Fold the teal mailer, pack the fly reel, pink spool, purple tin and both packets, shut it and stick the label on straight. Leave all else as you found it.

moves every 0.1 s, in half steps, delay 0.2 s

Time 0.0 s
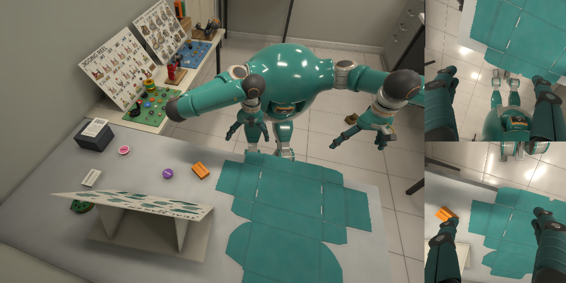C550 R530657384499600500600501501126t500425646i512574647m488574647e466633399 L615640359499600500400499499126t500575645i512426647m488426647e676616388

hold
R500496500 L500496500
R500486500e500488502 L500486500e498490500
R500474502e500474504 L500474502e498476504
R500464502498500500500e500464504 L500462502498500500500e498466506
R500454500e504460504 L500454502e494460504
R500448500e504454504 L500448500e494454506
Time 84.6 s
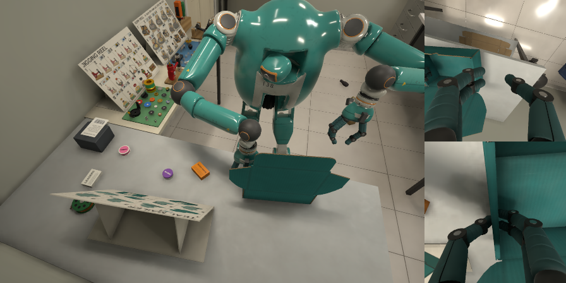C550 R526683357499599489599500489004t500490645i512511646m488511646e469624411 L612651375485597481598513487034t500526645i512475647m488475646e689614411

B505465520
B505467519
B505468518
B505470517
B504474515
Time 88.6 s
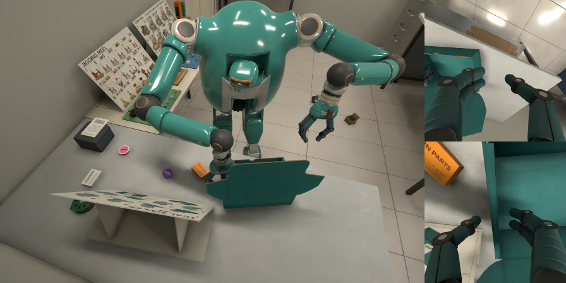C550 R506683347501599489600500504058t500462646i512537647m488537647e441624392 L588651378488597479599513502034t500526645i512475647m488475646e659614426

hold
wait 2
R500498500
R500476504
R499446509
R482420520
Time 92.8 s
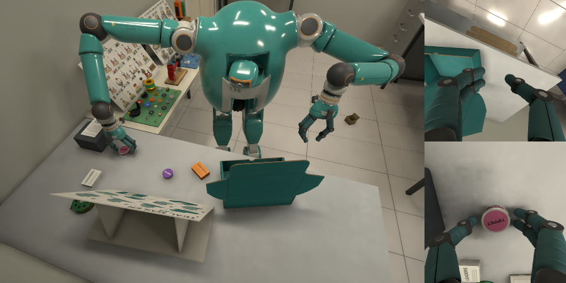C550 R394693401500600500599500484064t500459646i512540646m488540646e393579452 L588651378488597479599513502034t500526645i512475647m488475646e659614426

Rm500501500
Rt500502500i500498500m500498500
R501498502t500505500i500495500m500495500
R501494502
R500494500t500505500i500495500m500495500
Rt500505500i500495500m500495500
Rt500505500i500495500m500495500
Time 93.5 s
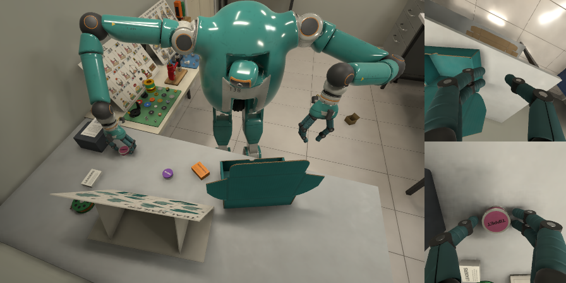C550 R394692401500600500599500484057t500462646i512537646m488536646e393579452 L588652378488597479599513502034t500526645i512475647m488475646e659614426

Rt500505500i500495500m500495500
Rt500505500i500495500m500495500
R500498500t500505500i500495500m500495500
Rt500501500i500495500m500500501
Ri500499500m500501500
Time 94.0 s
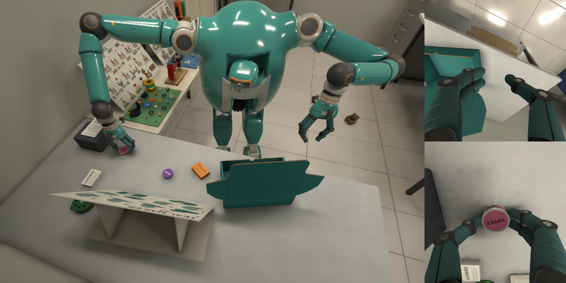C550 R394692401500600500599500484045t500468646i512530646m488530647e393578452 L588651378488597479599513502034t500526645i512475647m488475646e659614426

Rt500507498i500497499m500495498
Rt500516496i500491498m500489497
R500488500t500522493i500486496m500484496
R500470500t500519494i500486496
R500440500i500484496m500484496
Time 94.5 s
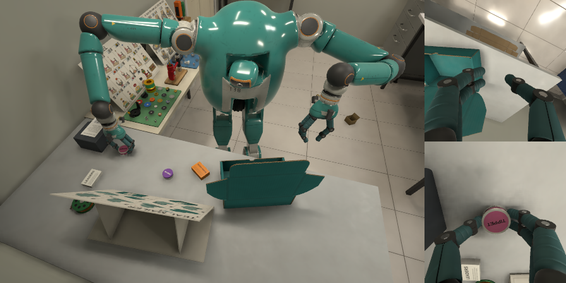C550 R394691401500600500599500484038t500472645i512527646m488529646e393578453 L588651378488597479599513502034t500526645i512475647m488475646e659614426

R502416499
R502408499i500485496e525430521
R501416502e523442521
R500446500e516464513
hold
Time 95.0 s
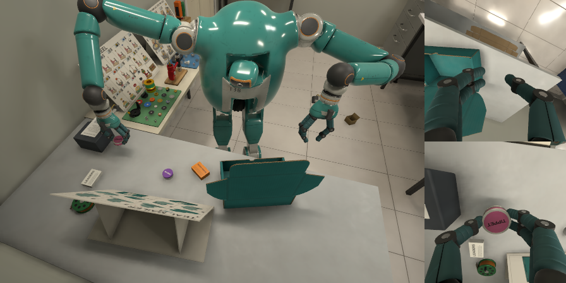C550 R394672401500600500599500484037t500473645i512527646m488528646e397564455 L588652378488597479599513502034t500526645i512475647m488475646e659614426

R500500500
hold
hold
hold
R529494491
R563488481
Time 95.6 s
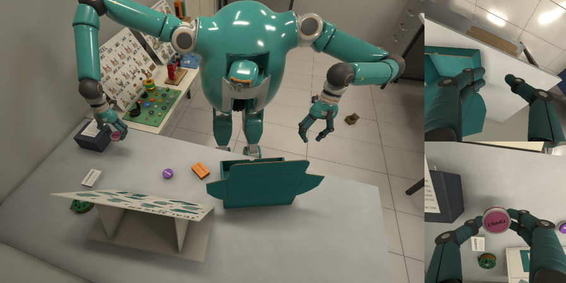C550 R394668401500600500599500484037t500473645i512527646m488528646e399559457 L588651378488597479599513502034t500526645i512475647m488475646e659614426

R595484473
R615480470
R622480467
R624480466
R622480467
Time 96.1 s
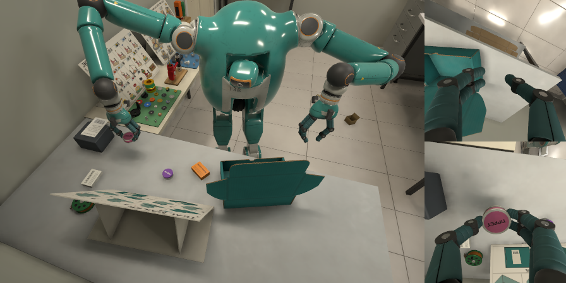C550 R412665396500600500599500484037t500473645i512527646m488528646e398562455 L588651378488597479599513502034t500526645i512475647m488475646e659614426

R622478467
R623478464e503624407
R623480464e525608390
R626486465502500499500
R626492465
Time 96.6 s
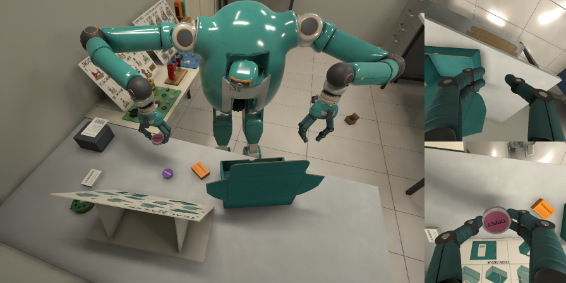C550 R446659387500600499599500484037t500473645i512527646m488528646e394590440 L588651378488597479599513502034t500526645i512475647m488475646e659614425

R626500465
R626506465
R626510465499502498500e596520402
R626512465e600508413
R626512465499500498500e609514425
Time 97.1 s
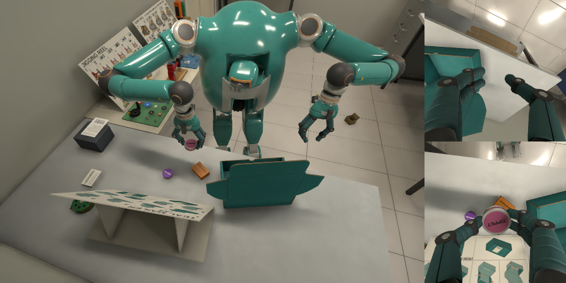C550 R480657377499600500599501484037t500473645i512527646m488528646e413611408 L588651378488597479599513502034t500526645i512475647m488475646e659614425

R624514466
R624514466
R624518466
R618532468
R606552471499500498500
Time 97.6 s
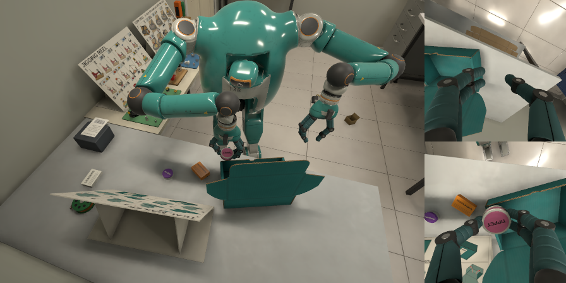C550 R513661368500600500599501483037t500473645i512527646m488528646e443614388 L588651378488597479599513502034t500526645i512475647m488475646e659614426

R570582480
R534602489
R509598496
R499578498
R497552499
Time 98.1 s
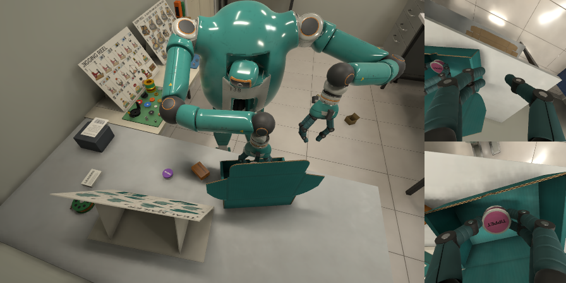C550 R536677362499600500599501483037t500473645i512527646m488528646e466622385 L588652378488597479599513502034t500526645i512475647m488475646e659614425

R498532501
R500516500
hold
hold
hold
